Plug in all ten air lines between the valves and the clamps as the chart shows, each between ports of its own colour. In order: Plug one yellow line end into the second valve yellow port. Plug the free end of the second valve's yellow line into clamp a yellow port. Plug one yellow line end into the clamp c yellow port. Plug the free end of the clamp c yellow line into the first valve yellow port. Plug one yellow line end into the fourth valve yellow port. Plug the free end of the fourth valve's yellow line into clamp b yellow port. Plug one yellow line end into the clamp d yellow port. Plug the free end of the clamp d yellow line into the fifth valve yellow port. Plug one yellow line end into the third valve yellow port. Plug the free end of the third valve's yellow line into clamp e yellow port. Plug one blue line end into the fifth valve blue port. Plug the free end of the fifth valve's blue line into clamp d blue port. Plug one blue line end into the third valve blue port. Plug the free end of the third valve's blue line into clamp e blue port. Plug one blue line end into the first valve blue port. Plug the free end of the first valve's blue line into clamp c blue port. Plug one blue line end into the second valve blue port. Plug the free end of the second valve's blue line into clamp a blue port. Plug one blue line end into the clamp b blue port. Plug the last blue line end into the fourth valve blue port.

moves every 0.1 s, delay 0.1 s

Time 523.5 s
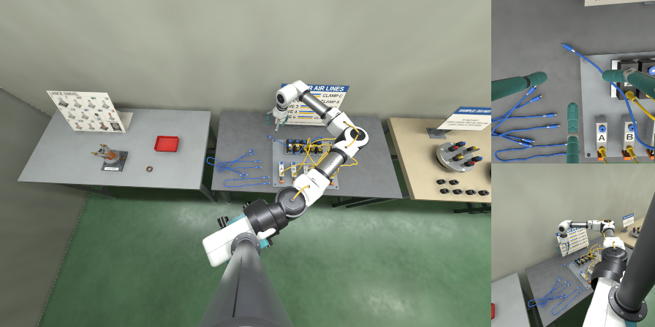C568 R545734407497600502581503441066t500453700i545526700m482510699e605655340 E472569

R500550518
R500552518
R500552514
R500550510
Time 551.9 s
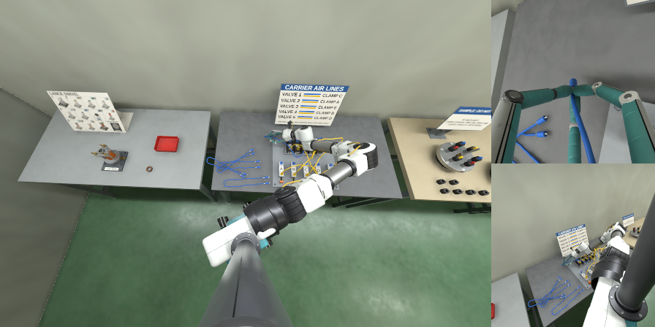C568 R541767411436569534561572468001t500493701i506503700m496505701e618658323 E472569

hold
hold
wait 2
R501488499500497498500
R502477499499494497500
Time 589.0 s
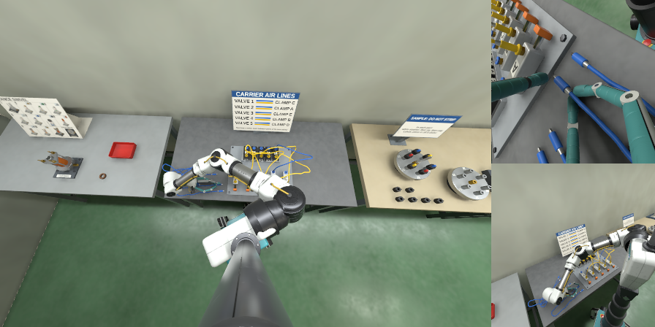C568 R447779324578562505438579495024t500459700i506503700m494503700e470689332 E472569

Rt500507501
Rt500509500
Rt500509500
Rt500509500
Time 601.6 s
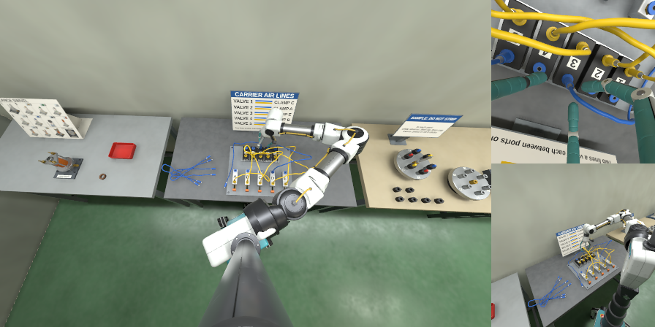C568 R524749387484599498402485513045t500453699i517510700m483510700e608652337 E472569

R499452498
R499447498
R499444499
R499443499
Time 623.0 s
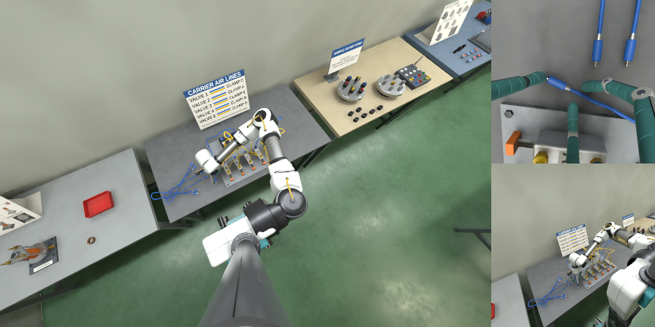C568 R444776340501600497492503600045t500452700i517510699m483510699e521661368 E472569

hold
hold
R501503499500498500500
R502507500500496500500
R502510500500495500500
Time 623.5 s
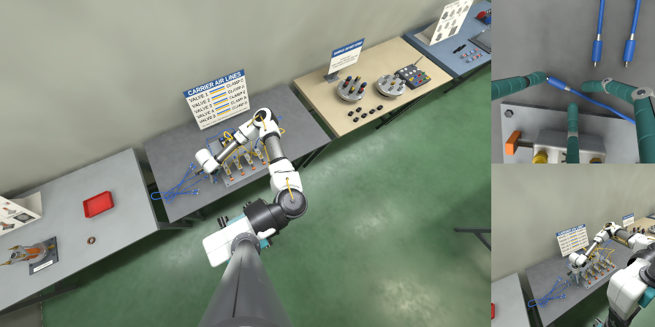C568 R445777340501600497490503599045t500452700i517510699m483510699e521662368 E472569

R502510499500495500500
R501508498
R501506498
R500503498t500501500
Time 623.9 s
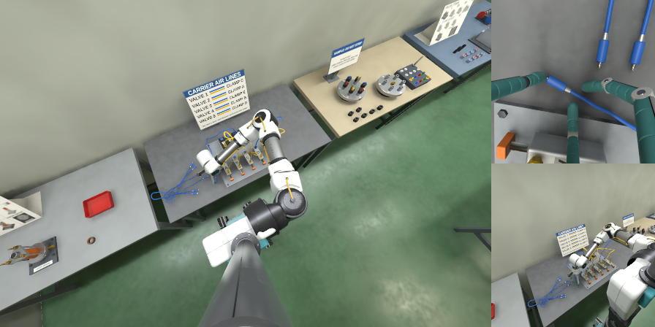C568 R445780340501600497485503599046t500452700i517510699m483510699e521664368 E472569

hold
Rt500503499
hold
Rt500503499
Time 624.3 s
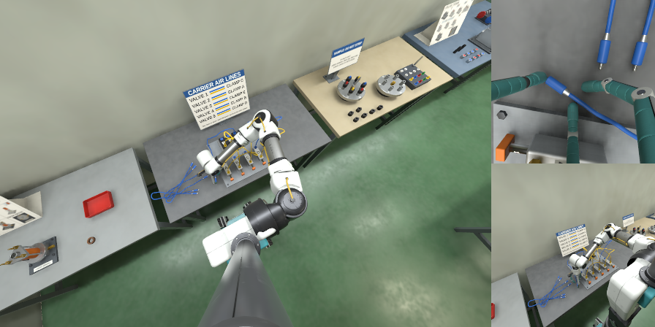C568 R445780340501600496485504599045t500454699i517510699m483510699e521664368 E472569

Rt500502500
Rt500500501i495498501m505497501
Rt500499502
Rt500499502i495497501m506497501
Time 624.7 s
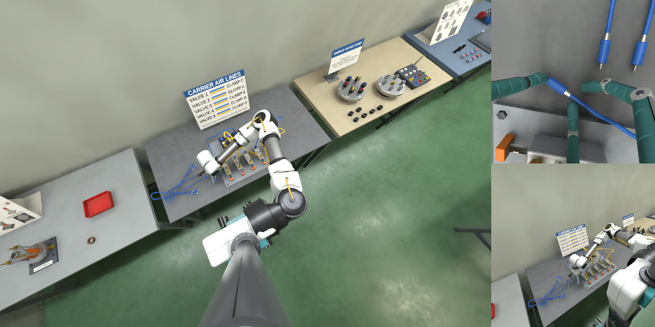C568 R445780340501600496485504599039t500454700i514508700m486508700e521664368 E472569

Rt500499502i493496500m507496500
Rt500499500i493496499m507496499
Rt500499499i495497499
Rt500498497
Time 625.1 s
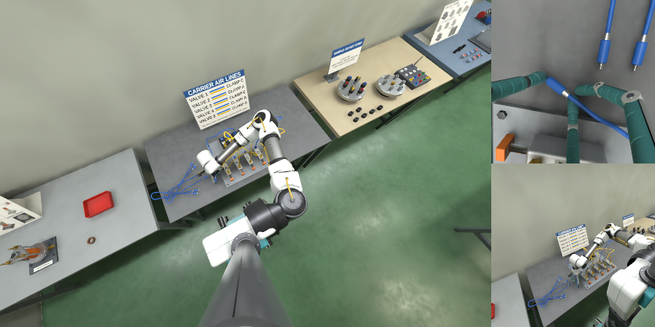C568 R445780340501600496485504599029t500453701i507504700m493504700e521664368 E472569

Rt500497498
Rt500499498
Rt500501500
Rt500503501
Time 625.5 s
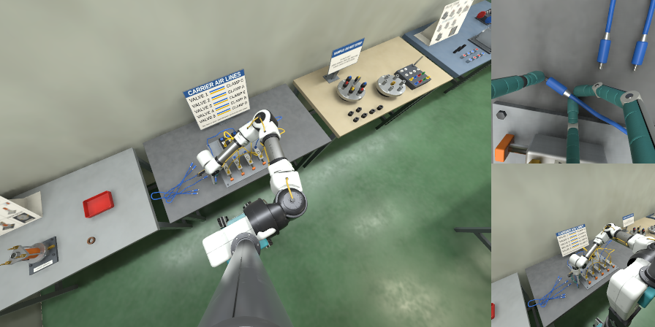C568 R445781340501600497485503599029t500451698i506504700m494503700e521664368 E472569

hold
Rt500502501
Rt500502502
R500499499499500500500t500503502
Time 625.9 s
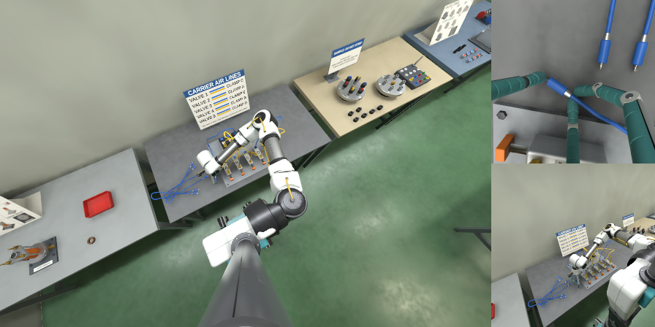C568 R445781339501600497485504599028t500453700i506504700m494503700e521664368 E472569

R500499500497500500500t500503501
R499499501493500499500t500503499
R499498502489500498500t500500498
R499498502485500497500t500497498
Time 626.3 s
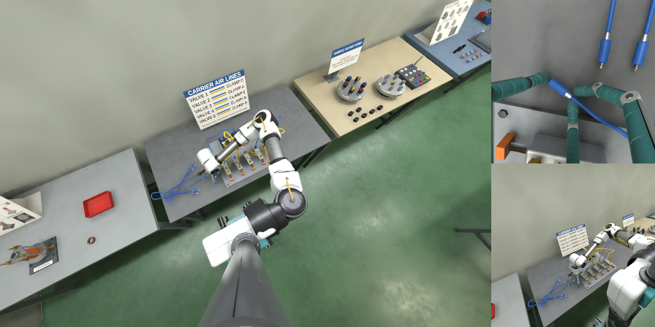C568 R445781340501600491485509599026t500456700i506504700m494503700e521664368 E472569

R499498503481500497500t500497499
R499499503478500497500t500499500
R498499503477500497500
R498500503477500497500
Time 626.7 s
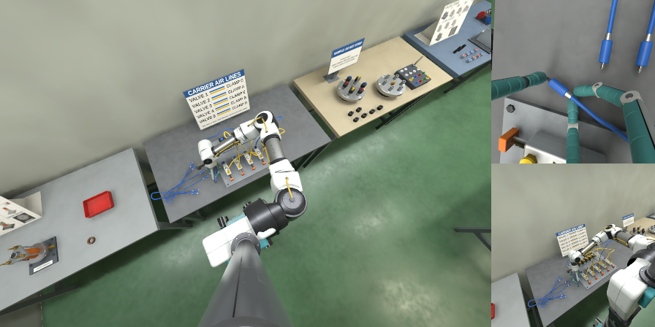C568 R445780339505594466486534593028t500453699i506504700m494503700e522668368 E472569

R498500503477500497500
R499501504477500496500
R499501504476500496500
R499502504477500496500
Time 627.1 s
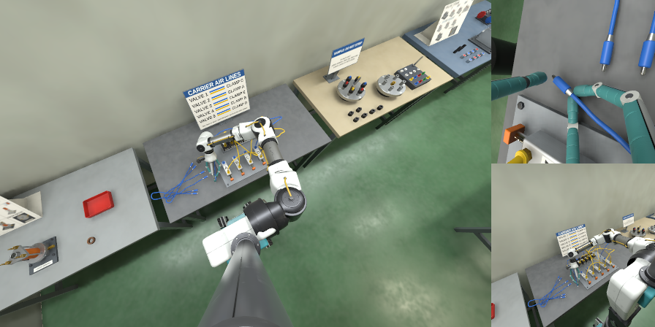C568 R445780340508583444488556582028t500453699i506504700m494503700e519674366 E472569

R499502503479500497500
R499502502483500498500
R499501501487500498500
R500500500491500499500
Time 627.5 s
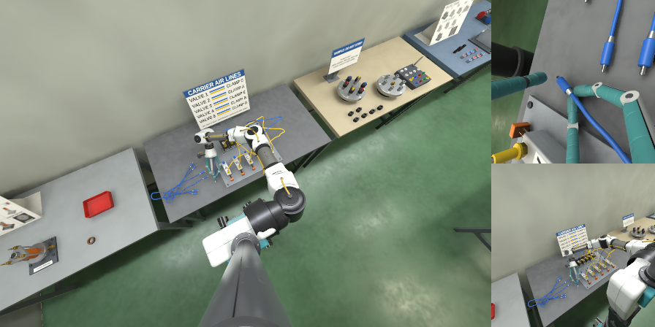C568 R445780340511565425490576564028t500453699i506504700m494503700e509686359 E472569

R500500499495500499500e485505492
hold
hold
hold
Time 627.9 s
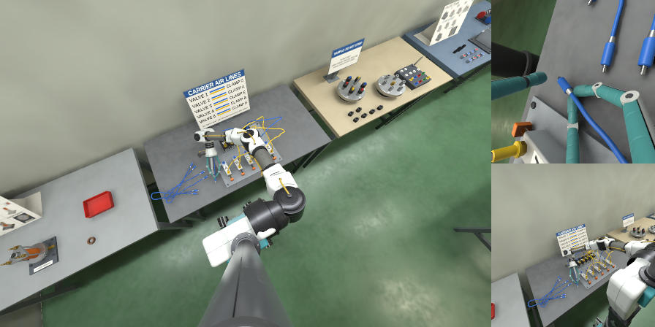C568 R445780340511561422491579561028t500453699i506504700m494503700e506687358 E472569

Rt500507501
Rt500506502
Rt500505502
Rt500506501
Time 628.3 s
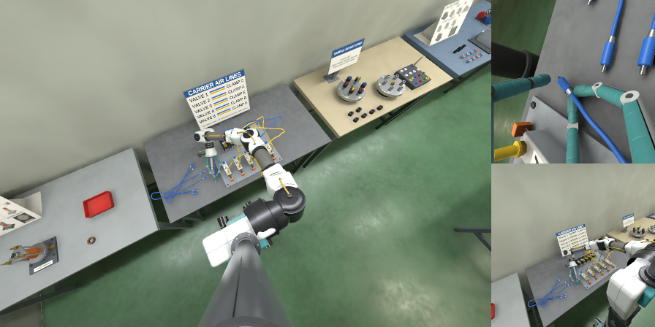C568 R445780340512561422491579561024t500459701i506504700m494503700e506687358 E472569

Rt500508501
Rt500508500
Rt500509500
Rt500509500
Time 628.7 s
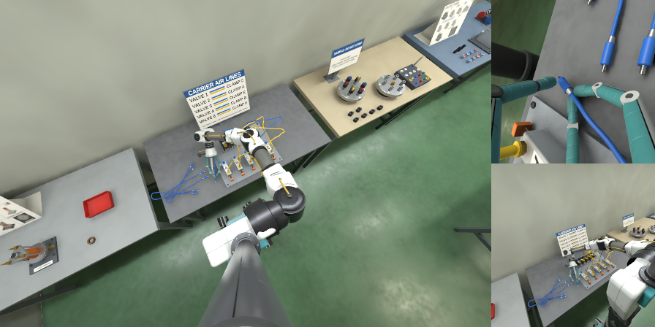C568 R445780340512561422491579561018t500468701i506504700m494503700e506687358 E472569

Rt500509500
Rt500509499
Rt500509499
Rt500509499
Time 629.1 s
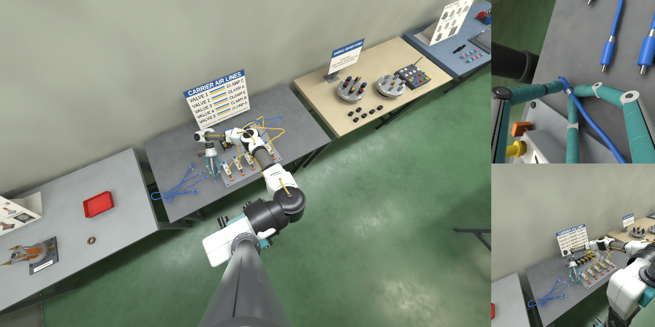C568 R445780340512562422491579561009t500482701i506504700m494503700e506687358 E472569

Rt500509499i499499500
Rt500510498m502499499
R500497498t500511497i497497499m503497498
R500495498t500512496i496496498m503495498
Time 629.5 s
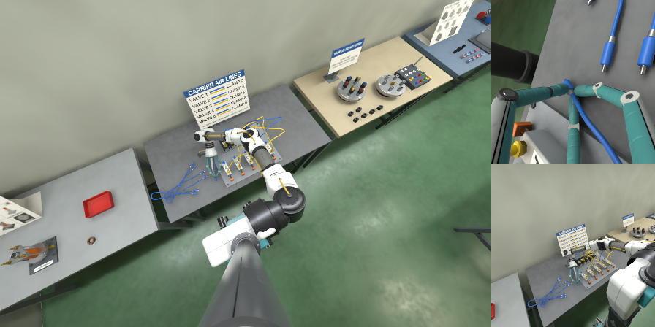C568 R445780340512561422491579561007t500488701i506505700m494506700e506687358 E472569

R500493499t500513495i496494497m504492497
R500493499t500513496i495492497m505489497
R500494499
Rt500500501i499497500m502496500
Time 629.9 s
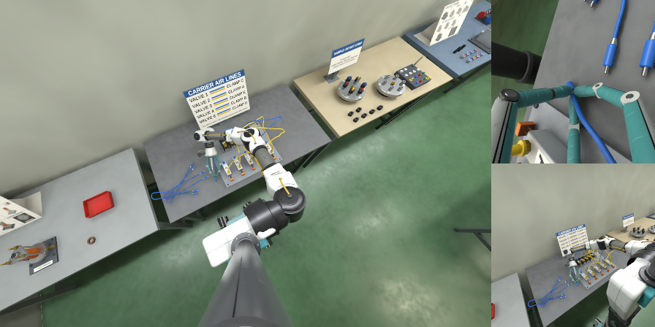C568 R445778340512562422491579561004t500491699i506504700m493505700e507686358 E472569

Ri498496500m503494499
Ri497495499m504493498
Rt500504498i496495497m505492496
Rt500507497i496497497
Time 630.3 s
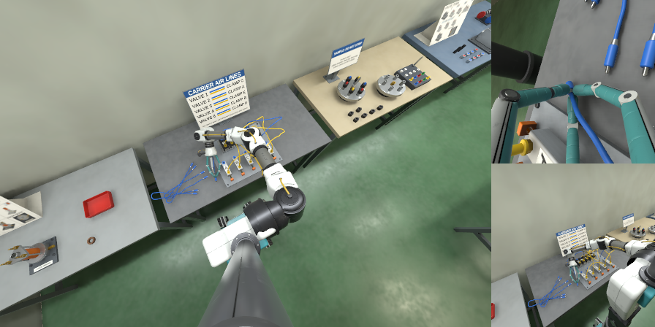C568 R445778340512562422491579561005t500488701i506502700m493503700e507686359 E472569

Rt500508497i492497497m508497497
Rt500514495i484492494m516492494
R499497498t500520492i477487489m524487489
R499491498t500520492i476487488m524486488
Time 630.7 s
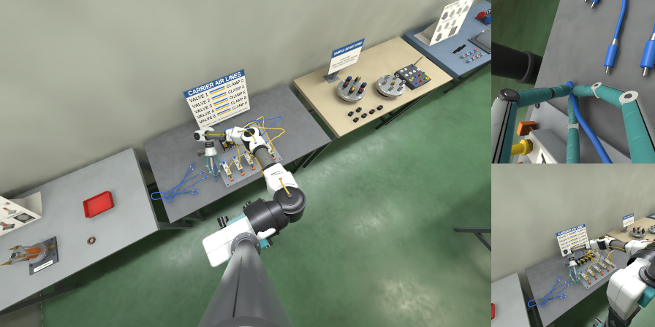C568 R445778340512561422491579561002t500490699i505503700m494504700e507686359 E472569

R499485498t500515495i482490492m518489492
R500481498
R500482498
R500487498
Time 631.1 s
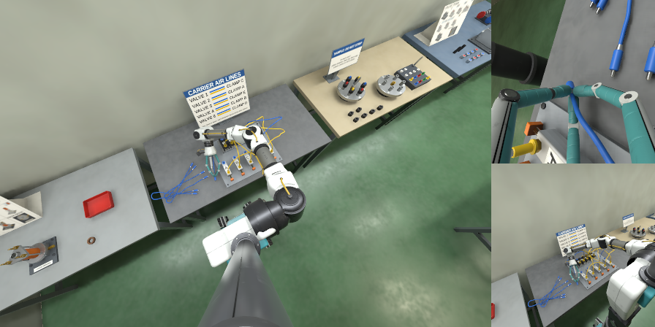C568 R445772340511562422491579561002t500491699i505503700m494504700e510683361 E472569

hold
R500498498499500500500
hold
hold
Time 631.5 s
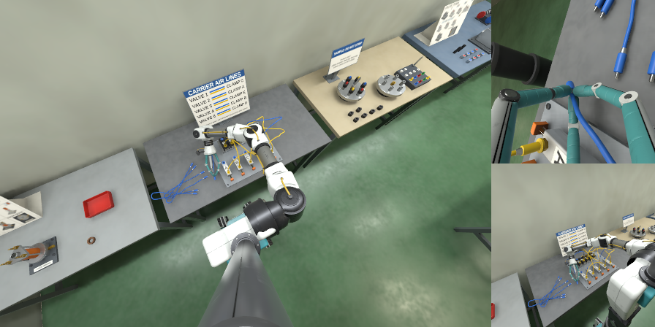C568 R445771339511561422491579560002t500491699i505503700m494504700e510683361 E472569

hold
R500497499501499500500
R500489500502499500500
R499478501504498501500
R499463503507496501500e510470512
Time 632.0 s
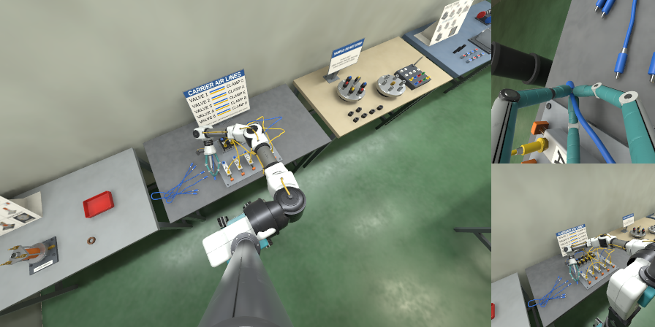C568 R445769340512562422490579561002t500491699i505503700m494504700e511680362 E472569

R499450505509495502500e513461514
R499440506511494502500e513453514
R500434507512493502500e513451512
R499432508512493503500e512449509
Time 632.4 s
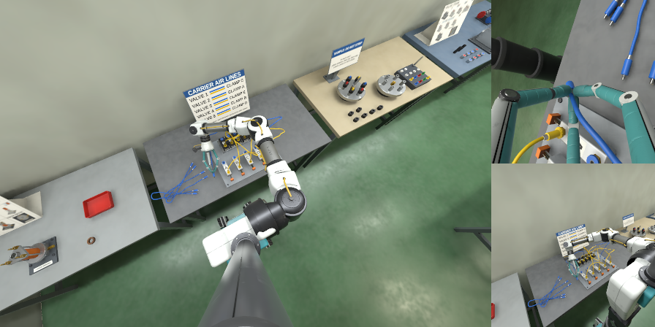C568 R445756342514569429486572567002t500491699i505503700m494504700e515669366 E472569

R499432510512493503500
R498433516511493503500
R497437523511493503500
R494444533509493503500
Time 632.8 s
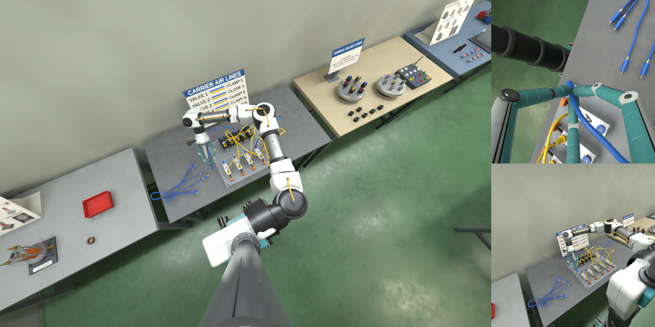C568 R445730348517580443476560577003t500491699i505503700m494504700e519648368 E472569

R493451541508494502500
R493458548508495502500e483478495
R495462552508495502500e483481494
R502465553508495503500e489482495
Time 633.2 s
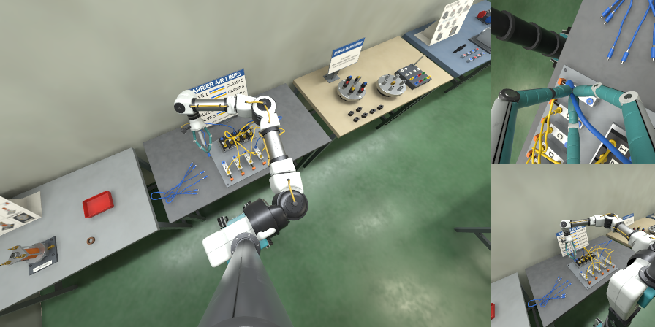C568 R443716361518585451469552580003t500491699i505504700m494504700e516642367 E472569

R511467553507495503500i481489491m519488491e495485496
R522469551507496503500t500516494i480488490m520487490e505485499
R531472549507496503500
R537474546507496503500
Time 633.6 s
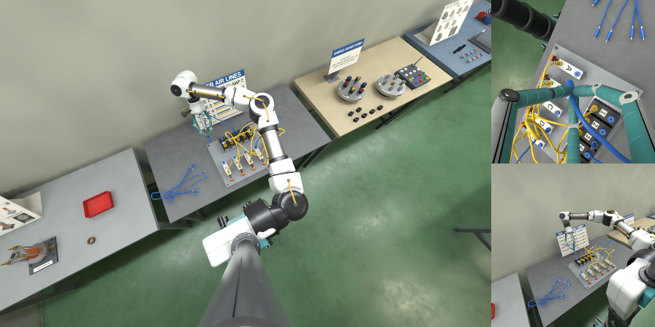C568 R447704383517590460462543582002t500491699i505503700m494504700e516635366 E472569

R541475544507496503500e521484502
R544476542507496502500e524480499
R546477540508495503500e528481500
R551480534508495503500e538487501
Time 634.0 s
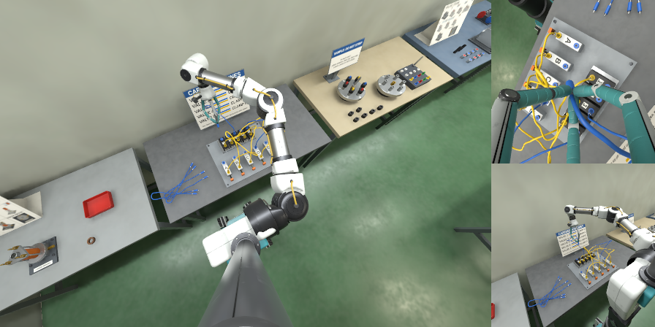C568 R459697397515593467458536583002t500491699i505503700m494504700e523630366 E472569

R556482528507495503500e547492500
R561485520507496503500e556494499
R563488515507496503500e561497496
R565490510507496503500e564499493
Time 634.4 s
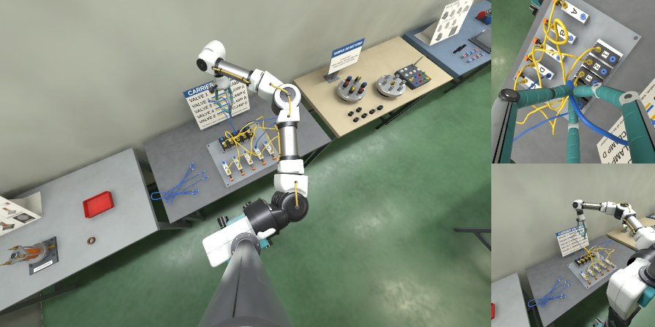C568 R481691410512597477451526583002t500491699i505503700m494504700e544626366 E472569

R565491508506496503500e563502489
R565492506506496503500e561504487
R565495504506496504500e561507484
R566499502506496504500
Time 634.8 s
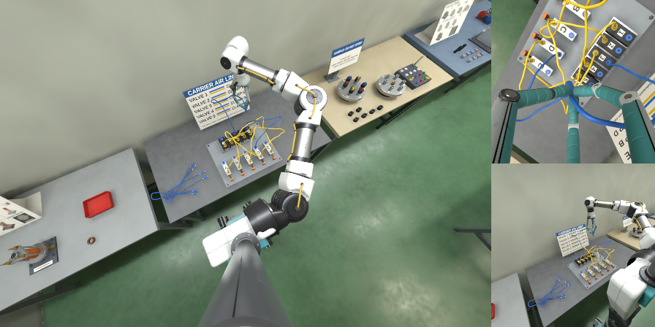C568 R500689414510598484447518583002t500491699i505503700m494504700e561626363 E472569

R566503498506496504500
R566508494505496503500
R564512492505496503500t500514495i482489492m518489492
R561514490505496504500
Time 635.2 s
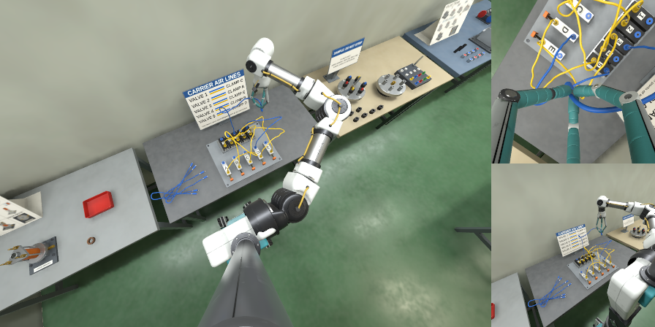C568 R525690415505600493442509581002t500491699i505503700m494504700e587632353 E472569

R557515489505496504500
R548512490504497503500
R536509492503497502500
R520505495
